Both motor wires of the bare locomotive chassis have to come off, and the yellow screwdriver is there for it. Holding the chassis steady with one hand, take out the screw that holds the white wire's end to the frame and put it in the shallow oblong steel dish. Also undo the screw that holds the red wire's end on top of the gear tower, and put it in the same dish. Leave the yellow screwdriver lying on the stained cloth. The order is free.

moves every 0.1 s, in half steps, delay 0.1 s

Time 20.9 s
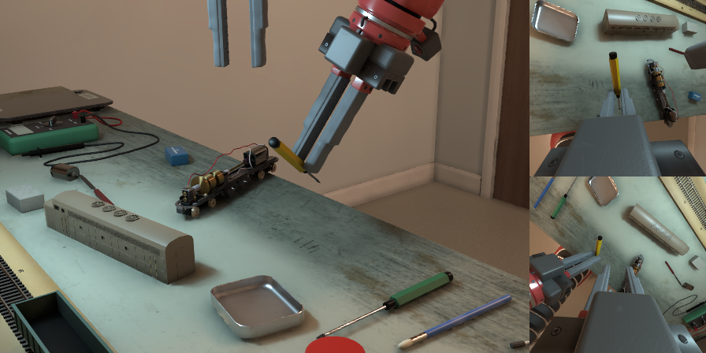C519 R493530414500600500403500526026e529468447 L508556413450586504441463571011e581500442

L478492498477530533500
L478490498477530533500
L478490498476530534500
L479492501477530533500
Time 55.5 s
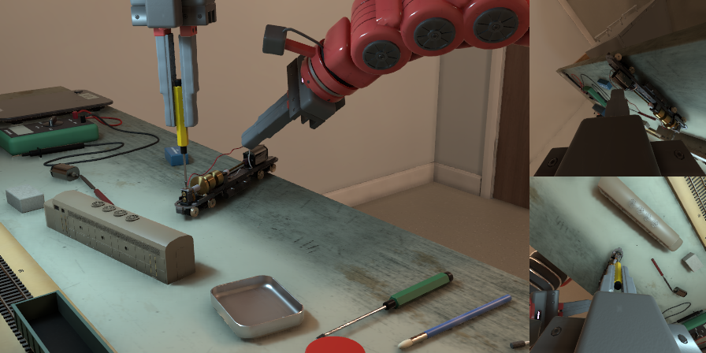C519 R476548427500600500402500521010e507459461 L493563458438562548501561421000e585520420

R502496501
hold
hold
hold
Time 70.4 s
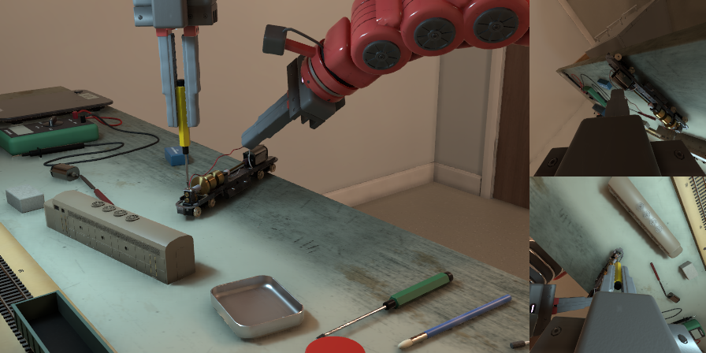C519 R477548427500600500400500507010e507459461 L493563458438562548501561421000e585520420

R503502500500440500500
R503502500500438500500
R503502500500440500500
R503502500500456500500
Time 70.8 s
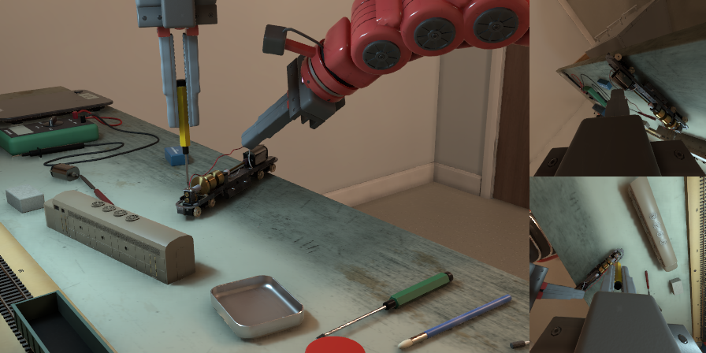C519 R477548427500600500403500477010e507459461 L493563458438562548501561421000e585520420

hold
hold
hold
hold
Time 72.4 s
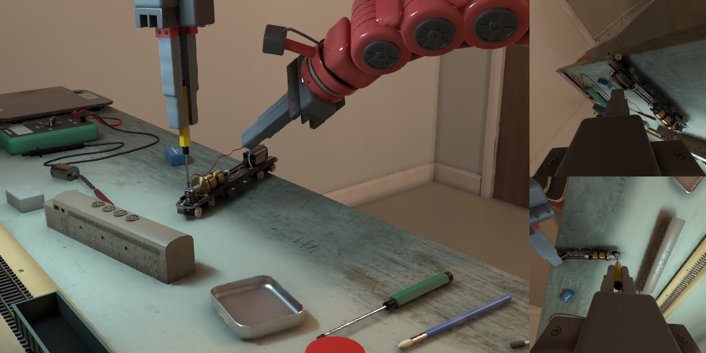C519 R477548427500600500442500419010e507459461 L493563458438562548501561421000e585520420

R503488502
hold
R503490500
hold
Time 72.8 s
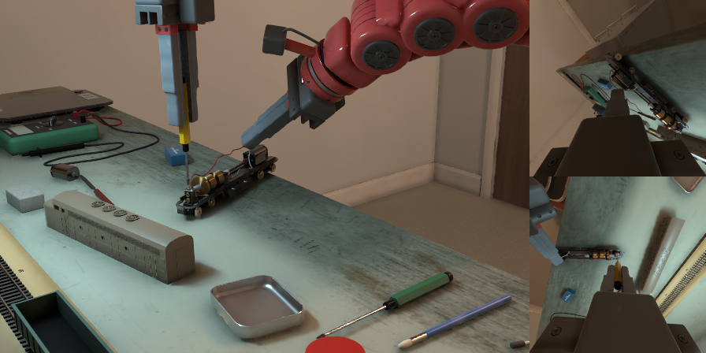C519 R477548427500600500442500419010e507458461 L493563458438562548501561421000e585520420

R503496500
hold
hold
R503502500
R503504500500506500500
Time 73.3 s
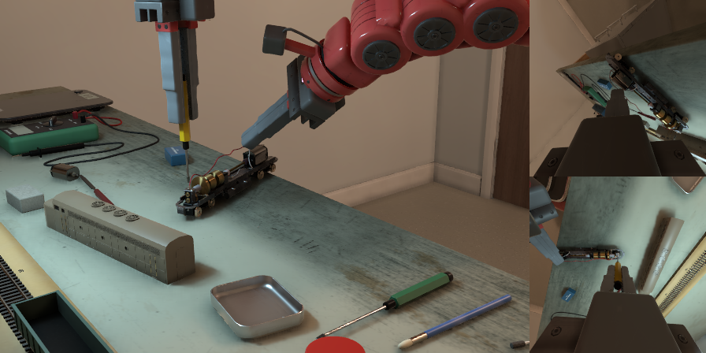C519 R477547427500600500442500419010e507458461 L493563458438562548501561421000e585520420

R504504498500544500500
R503500500500586500500
R503498500500620500500e500506500 Le497500500
R502498501500634500500
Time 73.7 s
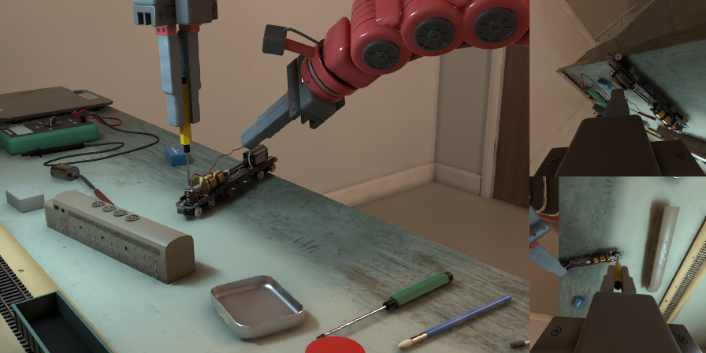C519 R477548427500600500422500438010e507458461 L493563458438562548501561421000e585520420

R502498501500638500500
R502498501502640501500
R503498500502640501500
R503498500500640500500
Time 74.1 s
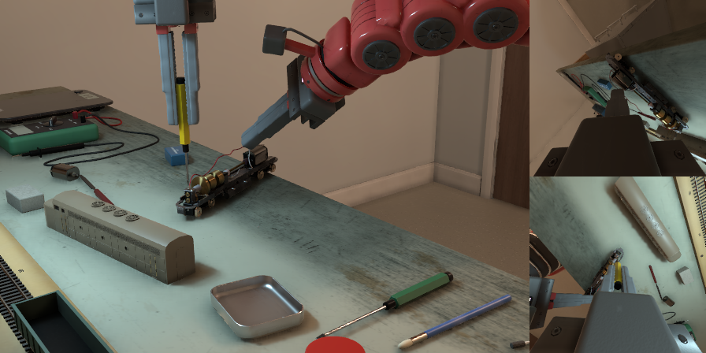C519 R477548427500600500401500510010e507459461 L493563458438562548501561421000e585520420

R503498500500640500500
R503498500500640500500e500508500 Le497500500
R503498500500642500500
R503498500500642500500
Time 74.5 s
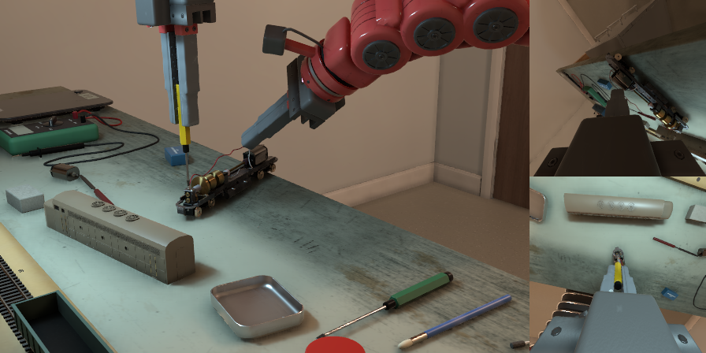C519 R477548427500600500437500578010e507459461 L493563458438562548501561421000e585520420

R503498500500642500500
R503498500500640500500
R503498500500640500500
R502498501500634500500e502514501
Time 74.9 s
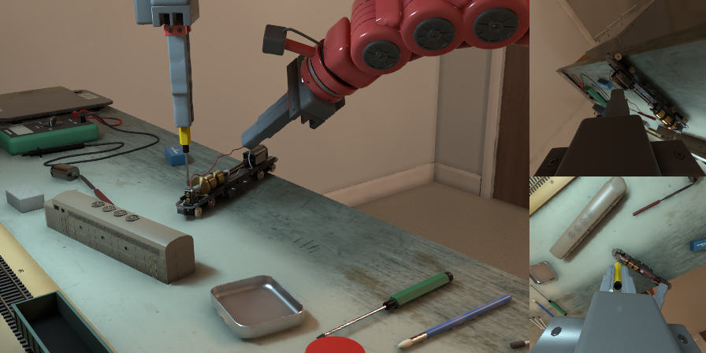C519 R477548427500600500512500599010e507459461 L493563458438562548501561421000e585520420

R502498501500598500500
hold
R500500500
R500504500
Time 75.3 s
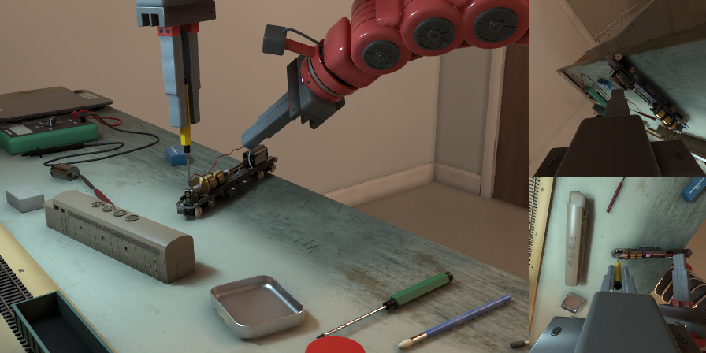C519 R477548427501600500559500581010e508461462 L493563458438562548501561421000e585520420

hold
R501502498
hold
hold
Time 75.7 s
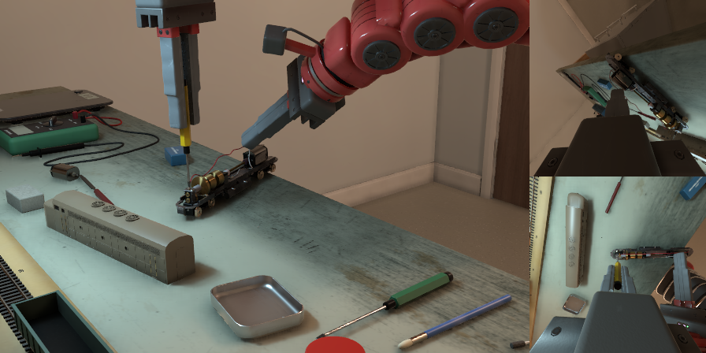C519 R477549427500600500560500580010e508461462 L493563458438562548501561421000e585520420

hold
R501502498499500502500
hold
R501498498
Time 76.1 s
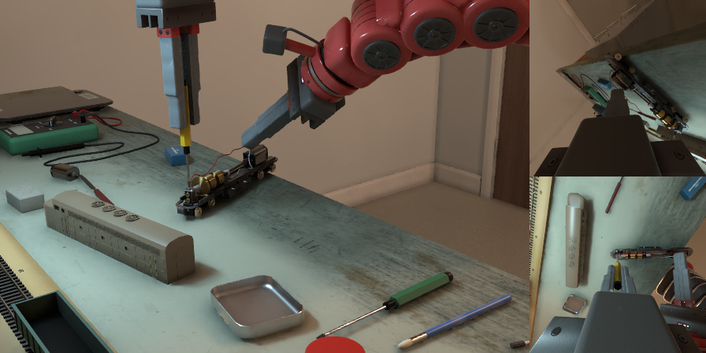C519 R477549427500600500560500580010e508461461 L493563458438562548501561421000e585520420

R501496498
hold
hold
R500500500
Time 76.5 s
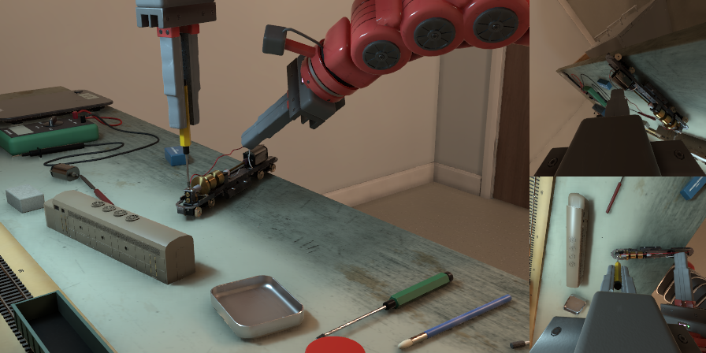C519 R477548427500600500560500580010e508461462 L493563458438562548501561421000e585520420

R500502500
hold
hold
hold
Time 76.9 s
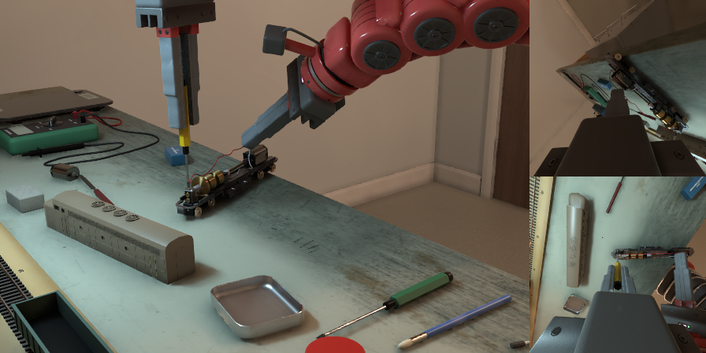C519 R477548427500600500560500580010e508461461 L493563458438562548501561421000e585520420

R502500501
R502496501
hold
hold
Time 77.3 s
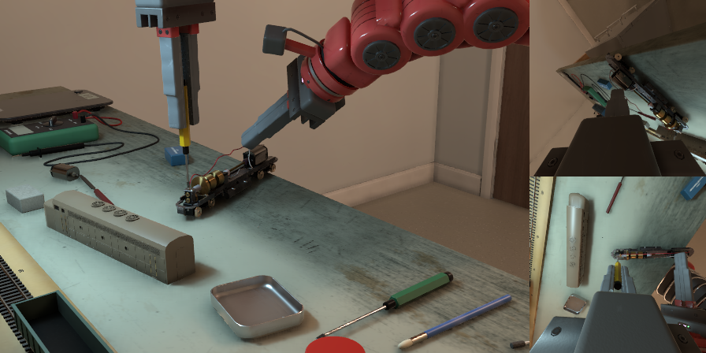C519 R477548427500600500560500580010e508461462 L493563458438562548501561421000e585520420

R503500500
R503502500
hold
R503502500
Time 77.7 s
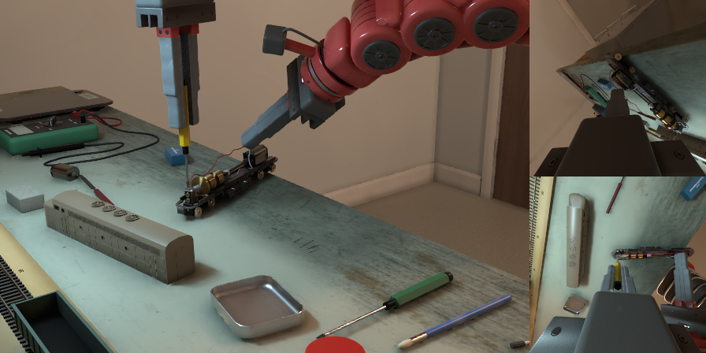C519 R477548427500600500560500580010e508461462 L493563458438562548501561421000e585520420

hold
hold
hold
R503500500
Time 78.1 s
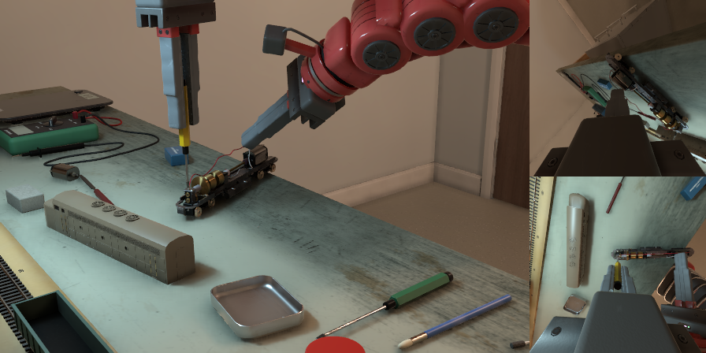C519 R477548427500600500560500580010e508461462 L493563458438562548501561421000e585520420

R503496500
hold
hold
R502500501
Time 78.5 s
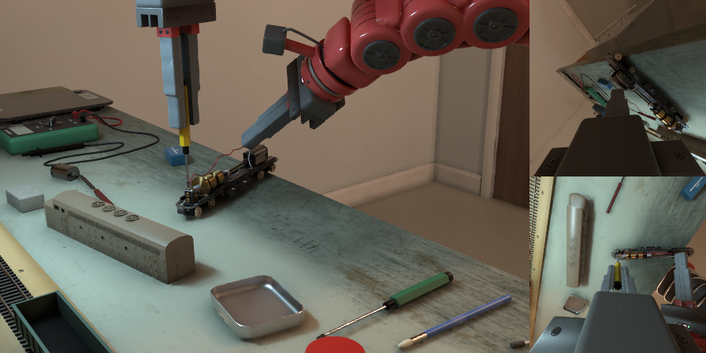C519 R477548427500600500560500580010e508461462 L493563458438562548501561421000e585520420

R502502501
hold
R503502500
hold
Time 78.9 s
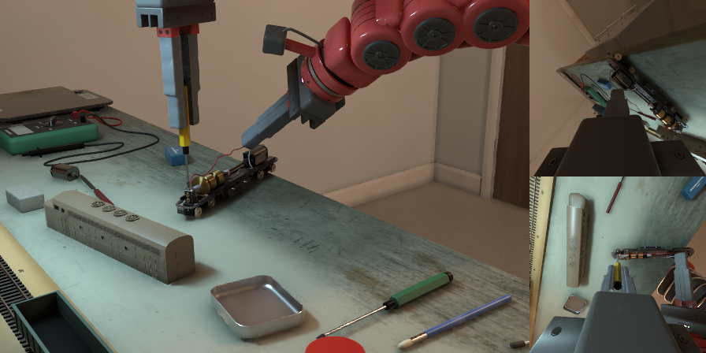C519 R477548427500600500560500580010e508461462 L493563458438562548501561421000e585520420

hold
hold
R502502501
R502502501500496500500
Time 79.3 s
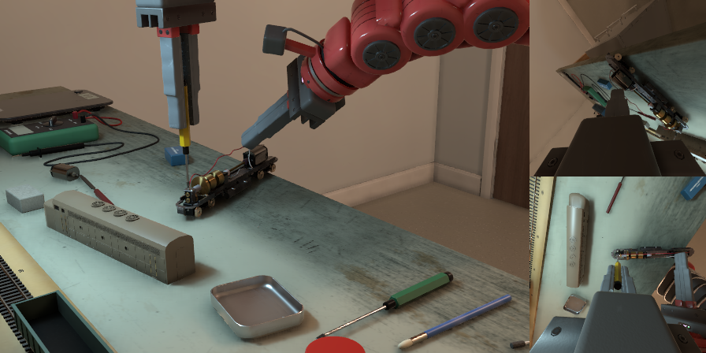C519 R477548427500600500560500580010e508461462 L493563458438562548501561421000e585520420

R502502501500472500500
R502502501500444500500
R502502501500420500500
R503502502500410500500
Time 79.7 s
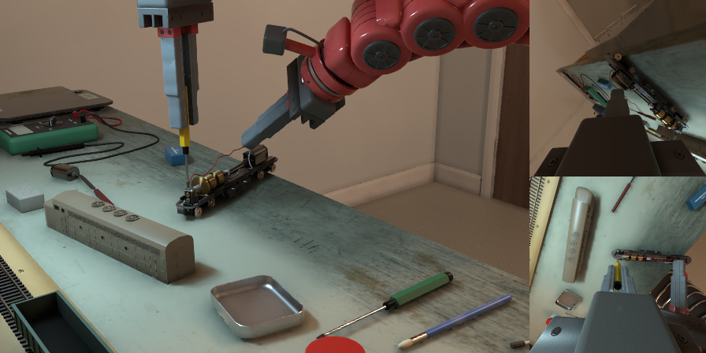C519 R477548427500600499545500589010e508461462 L493563458438562548501561421000e585520420

R503502502502408501500
R503502502502406501500
R503502502503406500500
R503502502503410500500
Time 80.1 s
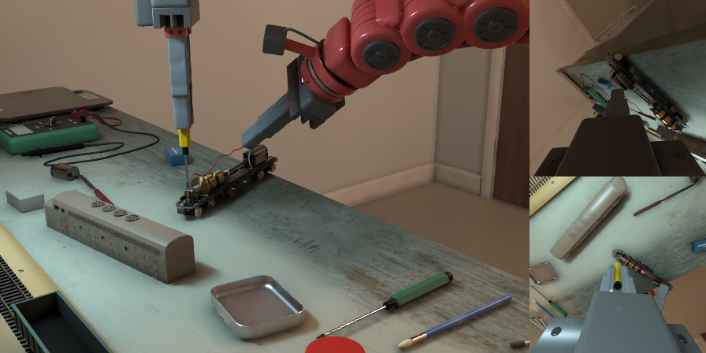C519 R477549427500600499495501600010e508460461 L493563458438562548501561421000e585520420

R503502502501436498500
R503502502500464500500
hold
hold
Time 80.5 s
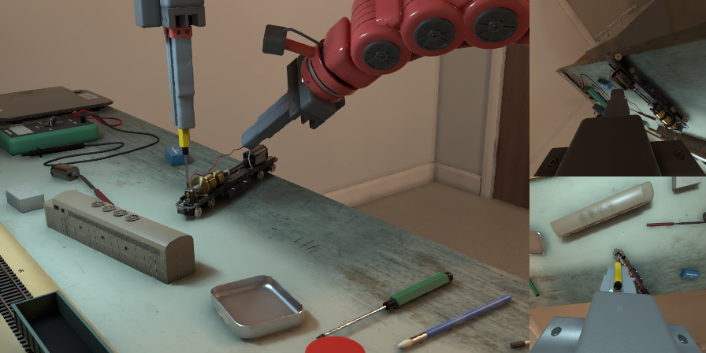C519 R477549426500600500462500593010e507460461 L493563458438562548501561421000e585520420

hold
hold
hold
R503494502
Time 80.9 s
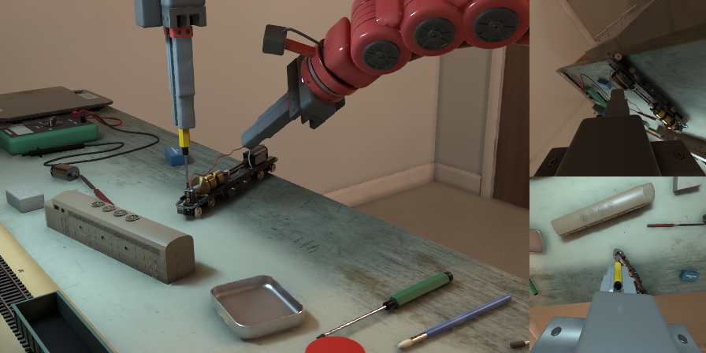C519 R477549426500600499461500592010e507460461 L493563458438562548501561421000e585520420

R503488502
R503488502
hold
hold
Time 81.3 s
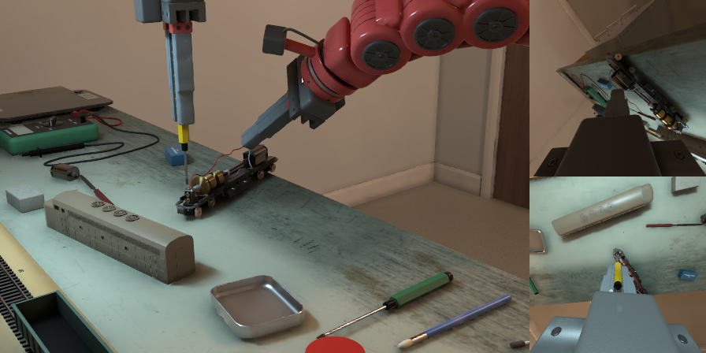C519 R477547427500600500461500592010e507459462 L493563458438562548501561421000e585520420

hold
R503500500
R503502500500506500500
R503502500500538500500
R503502500500576500500
R503500500500604500500
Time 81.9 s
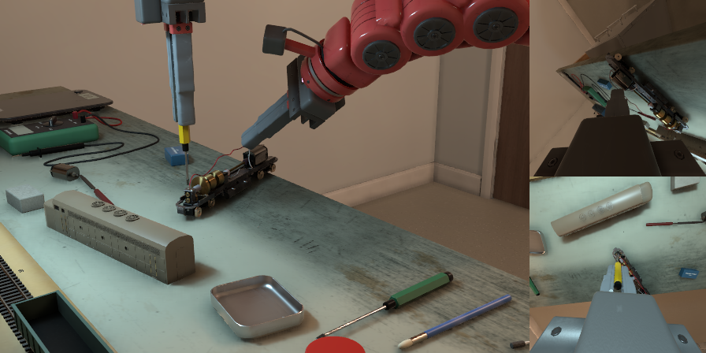C519 R477548427500600500466500594010e507459461 L493563458438562548501561421000e585520420

R503498500500618500500
R503498500500622500500e500510500
R502498501500616500500
R502498501500584500500
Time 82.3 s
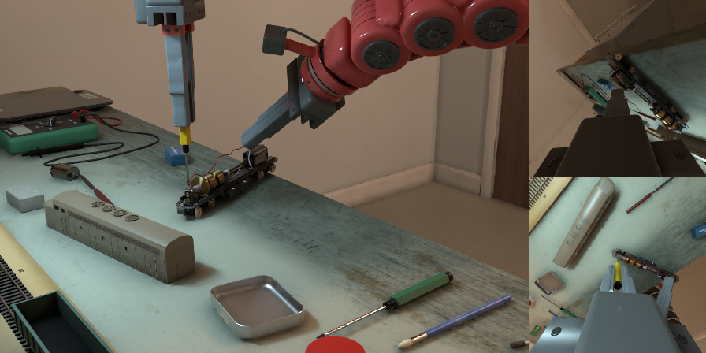C519 R477548427500600500527500596010e508459461 L493563458438562548501561421000e585520420

R500498500500548500500
hold
hold
hold
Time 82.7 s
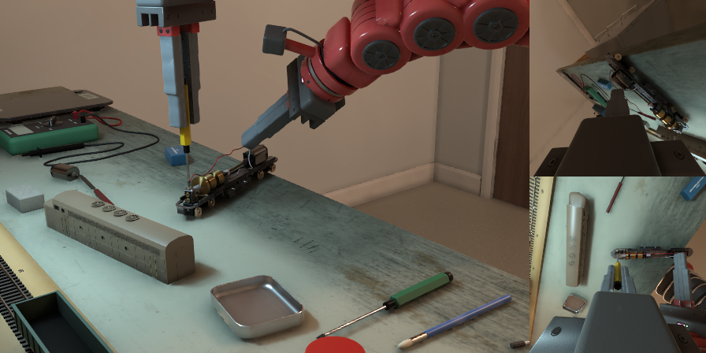C519 R477548427500600500560500580010e508461461 L493563458438562548501561421000e585520420

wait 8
R502498501
hold
hold
hold
hold
hold
hold
R503498502
hold
hold
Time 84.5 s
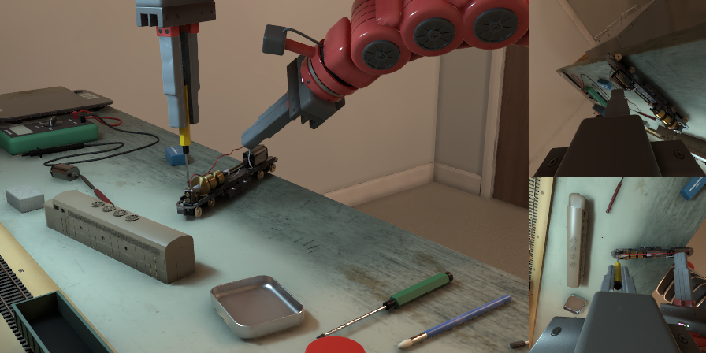C519 R477548427500600500560500580010e508461462 L493563458438562548501561421000e585520420

hold
R503498500
R501498498
hold
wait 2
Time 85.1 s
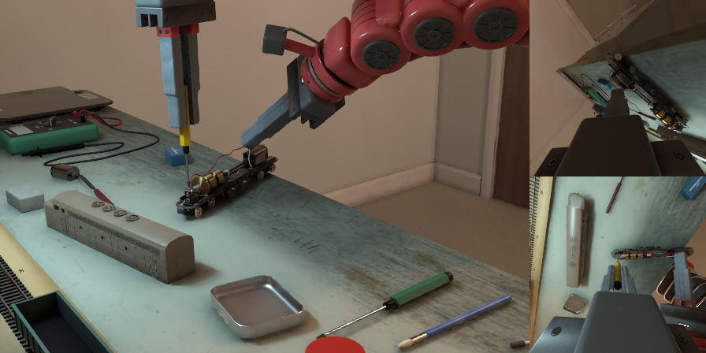C519 R477548427500600500560500580010e508461462 L493563458438562548501561421000e585520420

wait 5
R503500500
hold
hold
R502500501
R502502501
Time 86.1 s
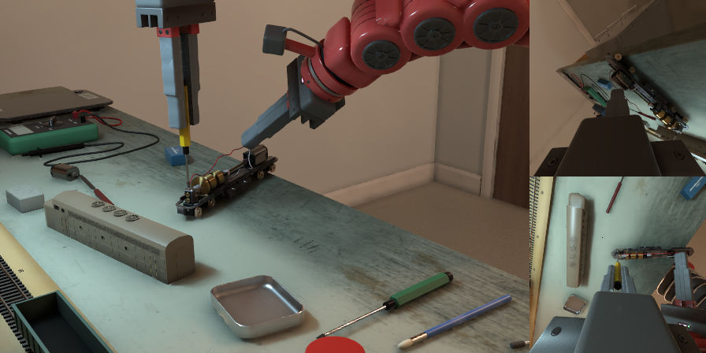C519 R477548427500600500560500580010e508461461 L493563458438562548501561421000e585520420

hold
hold
hold
R502498501
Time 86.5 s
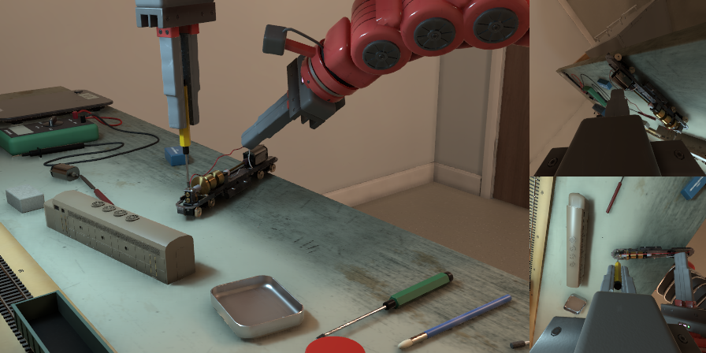C519 R477548427500600500560500580010e508461462 L493563458438562548501561421000e585520420

R502496501
hold
hold
hold
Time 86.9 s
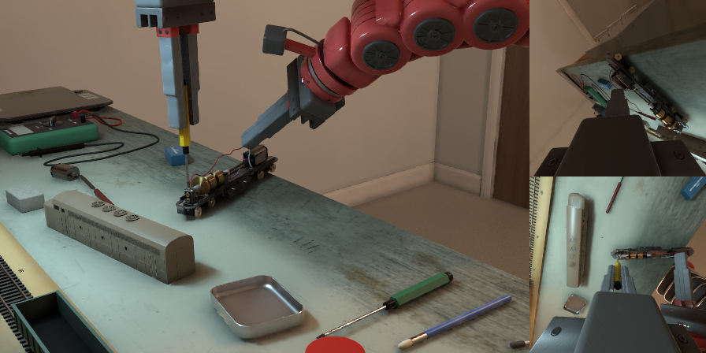C519 R477548427500600500560500580010e508461462 L493563458438562548501561421000e585520420

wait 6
R503500500
hold
R503502500
hold
R502502501
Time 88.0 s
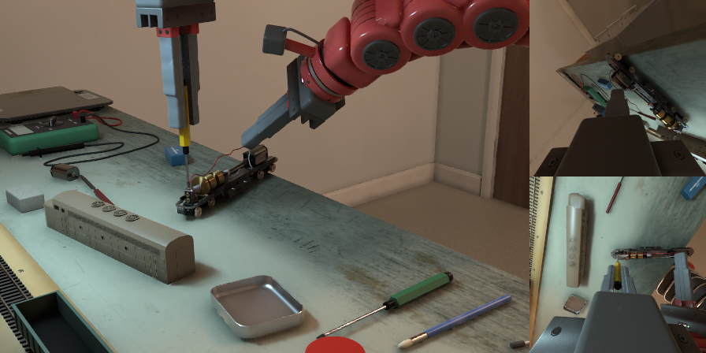C519 R477548427500600500560500580010e508461462 L493563458438562548501561421000e585520420

hold
hold
hold
hold
